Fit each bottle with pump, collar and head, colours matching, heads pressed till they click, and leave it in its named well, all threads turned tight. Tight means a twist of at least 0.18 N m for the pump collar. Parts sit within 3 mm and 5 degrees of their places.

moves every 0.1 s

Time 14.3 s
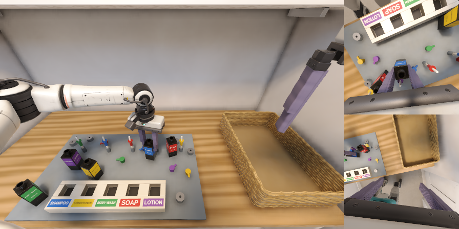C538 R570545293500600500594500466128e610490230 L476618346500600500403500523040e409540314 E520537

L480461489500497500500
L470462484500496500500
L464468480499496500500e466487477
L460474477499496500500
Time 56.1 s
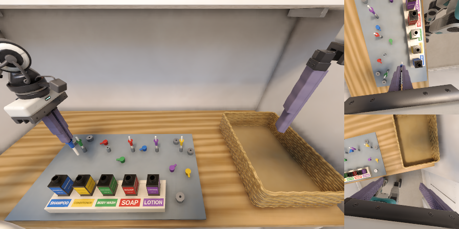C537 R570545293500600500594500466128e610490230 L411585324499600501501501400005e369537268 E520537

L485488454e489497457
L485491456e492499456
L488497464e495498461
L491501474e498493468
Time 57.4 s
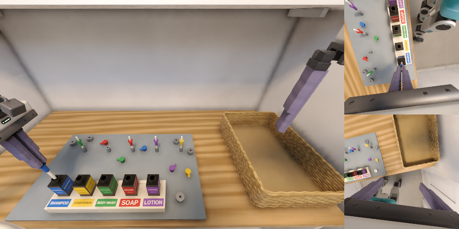C537 R570545293500600500594500466128e610490230 L404588305500600500501500400005e365534243 E520537

L500523500
L500521500
L500519500
L500520500
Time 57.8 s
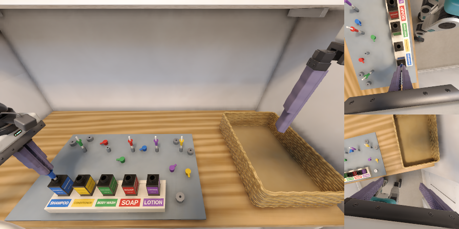C537 R570545293500600500594500466128e610490230 L404598305500600500501500400005e365533241 E520537

L500523500
L500520500e500502500
L500514500
L500507501
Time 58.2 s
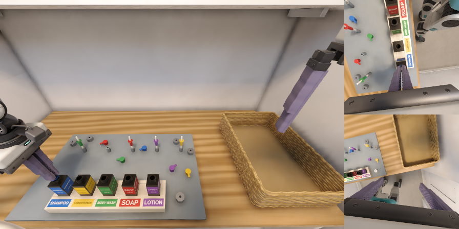C537 R570545293500600500594500466128e610490230 L404605305500600500501500400005e365533241 E520537

hold
L500500500
hold
L500500500500500500527
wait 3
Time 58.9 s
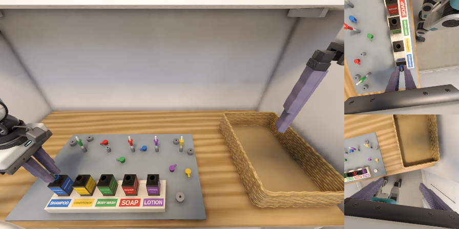C537 R570545293500600500594500466128e610490230 L404606305500600500501500400026e365533241 E520537

hold
hold
L500499500
L500492500
L500483500
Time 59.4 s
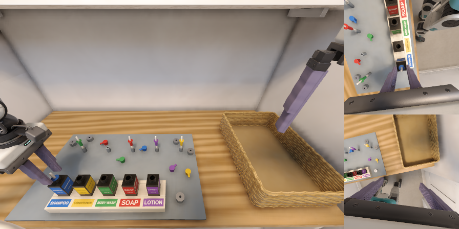C537 R570545293500600500594500466128e610490230 L404604305500600500501500400032e365533241 E520537

L502478501
L505477503
L518482509
L533489515
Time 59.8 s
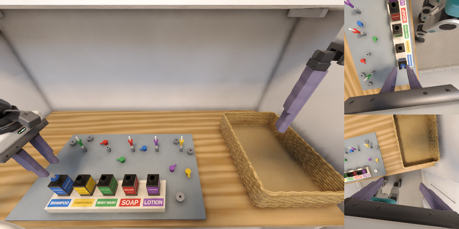C537 R570545293500600500594500466128e610490231 L408595307500600500501500400032e365534246 E520537

L542494519
L545496522
L546498522
L547500522
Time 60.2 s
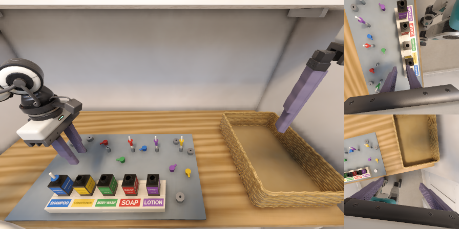C537 R570545293500600500594500466128e610490230 L427593316500600500501500400032e369538270 E520537

L547501522
L547501522
L547501523e533508547
L547502523e535504542
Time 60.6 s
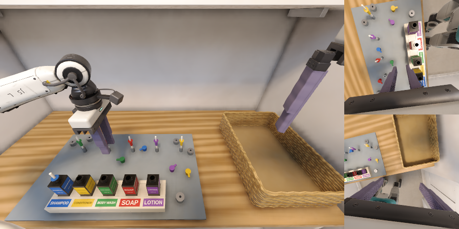C537 R570545293500600500594500466128e610490230 L448593326500600500501500400032e382542293 E520537

L546503522
L546504521
L547504522
L547505523
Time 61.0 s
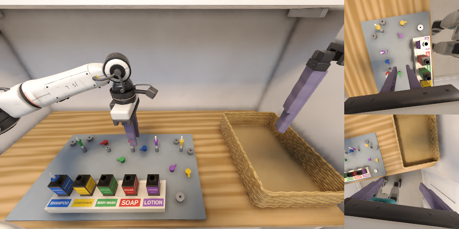C537 R570545293500600500594500466128e610490230 L468595336500600499501499400032e401544309 E520537

L547505523
L546506522
L546507522
L546509523
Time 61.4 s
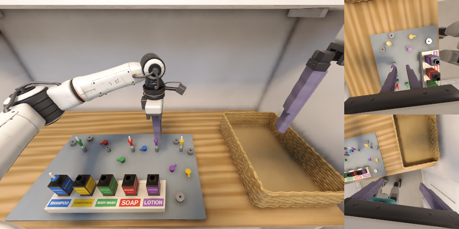C537 R570545293500600500594500466128e610490230 L489597346500600499501499400032e421545318 E520537

L545511523
L543513521
L537517518
L528520514
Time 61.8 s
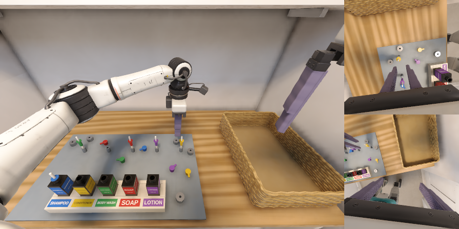C537 R570545293500600500594500466128e610490230 L507603354500600499501499400032e441546321 E520537

L514517509
L504511504
L499505501
hold
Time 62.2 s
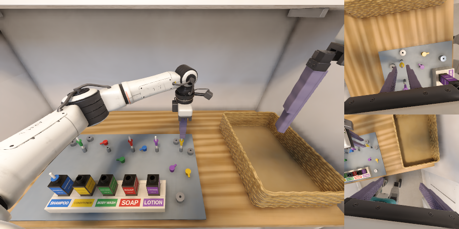C537 R570545293500600500594500466128e610490230 L511608356500600500501500400032e445548321 E520537

hold
hold
L500510500
L500519499500500501500
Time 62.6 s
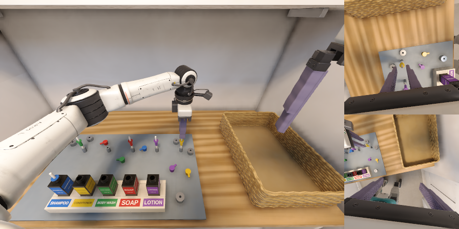C537 R570545293500600500594500466128e610490230 L511610357500600500501500400032e445549321 E520537

L500521499
L500517500
L500510501
hold
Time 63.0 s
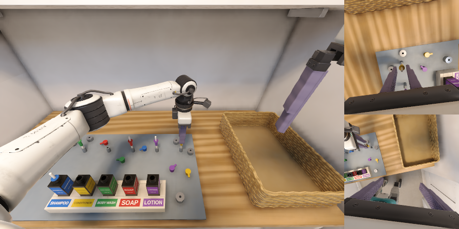C537 R570545293500600500594500466128e610490230 L511617357499600500501500400032e446552321 E520537

hold
L500500499500500500468
hold
L500500500
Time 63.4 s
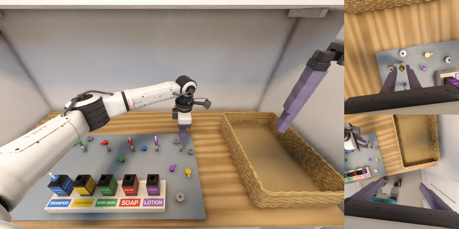C537 R570545293500600500594500466128e610490230 L511617356499600500501500400032e446552321 E520537

hold
hold
hold
hold
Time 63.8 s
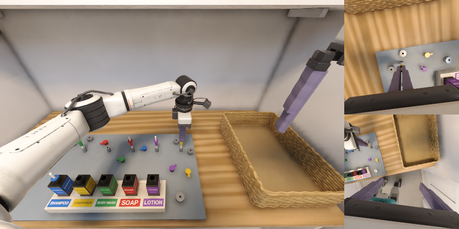C537 R570545293500600500594500466128e610490230 L511617356499600500501500400005e446552321 E520537

hold
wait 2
L500491500
L500480500
L497468499
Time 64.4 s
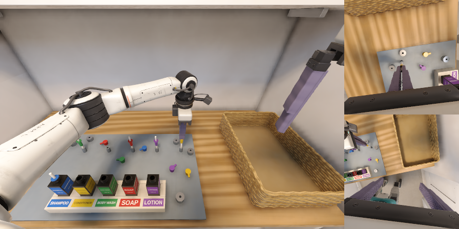C537 R570545293500600500594500466128e610490230 L511612356499600500501500400005e446550321 E520537

L493461496
L481462488
L468467481
L459473477
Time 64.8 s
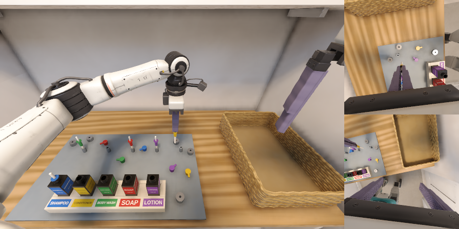C537 R570545293500600500594500466128e610490230 L501596350500600501501501400005e436544321 E520537

L455479475e451485493
L454482473e451485490
L454485472e454492486
L453487472e454495482
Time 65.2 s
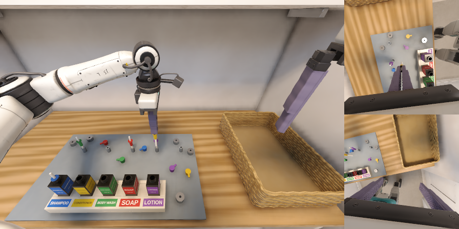C537 R570545293500600500594500466128e610490230 L481588339500600501501501400005e414539317 E520537

L453488473
L453489472
L452491472
L452492472
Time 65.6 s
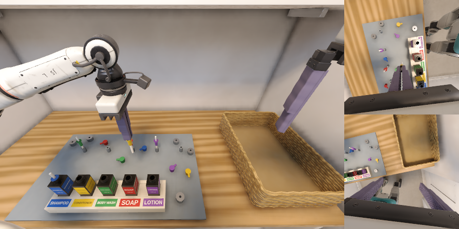C537 R570545293500600500594500466128e610490230 L461583327500600501501501400005e395538305 E520537

L452493472
L452494472
L452495472
L452497472
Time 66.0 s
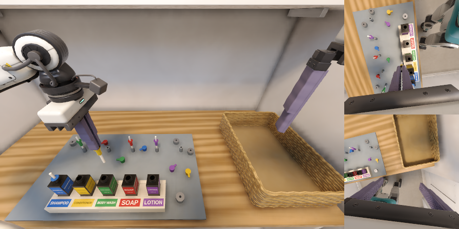C537 R570545293500600500594500466128e610490230 L440581315500600501501501400005e377538287 E520537

L454499473
L461503477
L470507483
L484508491
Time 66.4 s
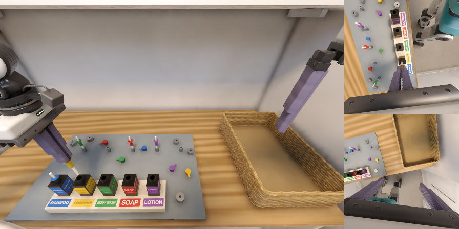C537 R570545293500600500594500466128e610490230 L424582306500600500501500400005e367537264 E520537

L495507497
L500505500
hold
hold
hold
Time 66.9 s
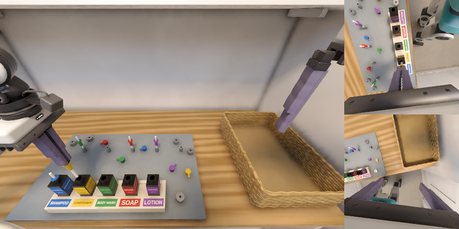C537 R570545293500600500594500466128e610490230 L424584305499600500501500400005e367537262 E520537

L500507501500500499500
L500515501
L500520501
L500522500
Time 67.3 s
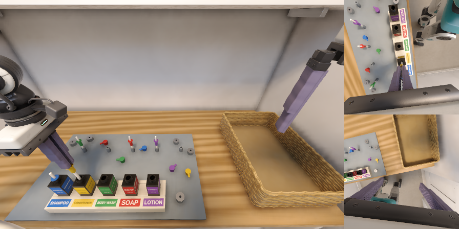C537 R570545293500600500594500466128e610490230 L424590306500600500501500400005e366537260 E520537

L500521500
L500519500
L500520500
L500522500
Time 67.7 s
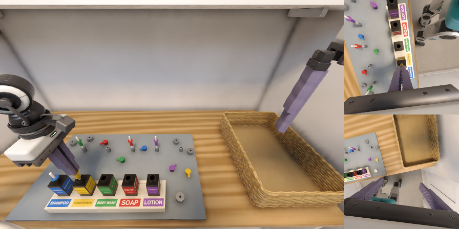C537 R570545293500600500594500466128e610490230 L424599306500600500501500400005e366536258 E520537

L500520500
L500514500
L500507500
L500502500
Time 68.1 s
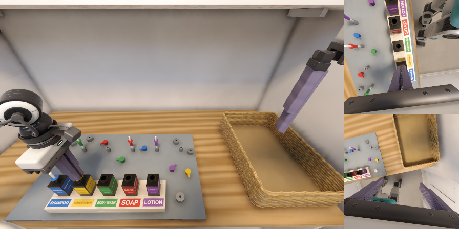C537 R570545293500600500594500466128e610490230 L424605306500600500501500400005e366536258 E520537

hold
hold
L500500500500500500527
hold
hold
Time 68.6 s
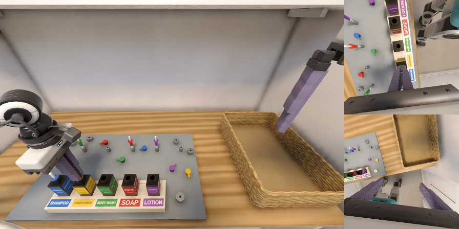C537 R570545293500600500594500466128e610490230 L424606306500600500501500400018e366536258 E520537

hold
hold
hold
L500498500
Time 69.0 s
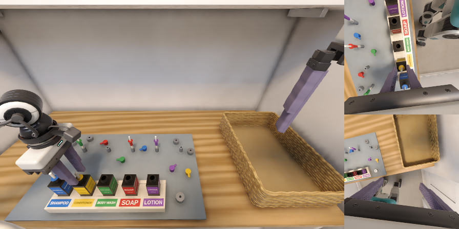C537 R570545293500600500594500466128e610490230 L424605305500600500501500400032e366536258 E520537

L500492500
L500484500
L499479501
L497478504
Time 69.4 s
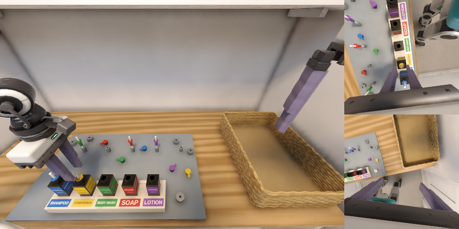C537 R570545293500600500594500466128e610490230 L424598306500600500501500400032e366536258 E520537

L491485515
L483493527
L476499536
L473501541
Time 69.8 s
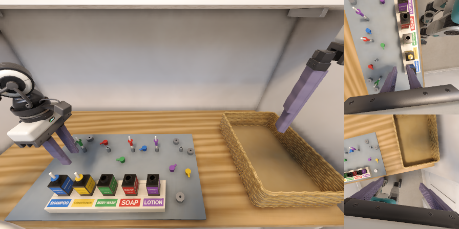C537 R570545293500600500594500466128e610490230 L416595318500600499501499400032e367536261 E520537

L472503543
L472505543
L472507543
L472509543
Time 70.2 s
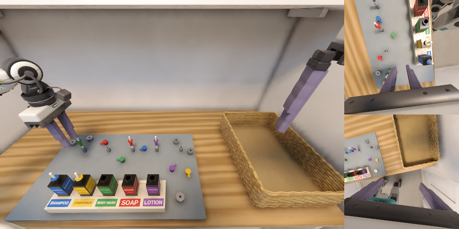C537 R570545293500600500594500466128e610490230 L403598337501600499501499400032e369538269 E520537

L472511543
L473514541
L477518535
L483521526
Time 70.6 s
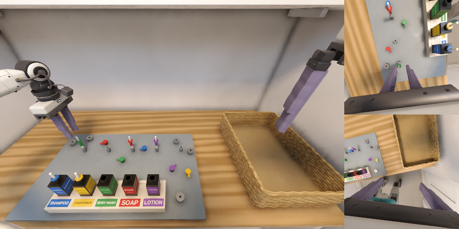C538 R570545293500600500594500466128e610490230 L393604353501600499501499400032e373541280 E520537

L491517515
L497511505
hold
hold
